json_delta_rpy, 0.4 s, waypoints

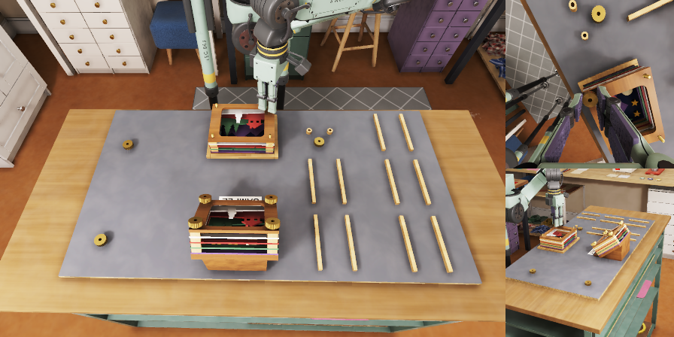R 474 -9 957, 0 0 -100, 80 -60 0, 24. Base. Camera 997 -160 1508, -52 10 -85, 22 98 -2

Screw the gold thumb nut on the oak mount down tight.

{"arm": {"position": {"x": 0.6, "y": -0.8, "z": 0.0}, "rotation": {"roll": 0.0, "pitch": 0.0, "yaw": -53.5}, "grip": 0.12}, "base": {"forward": -0.1, "left": 0.1, "turn_left": 0.0}}
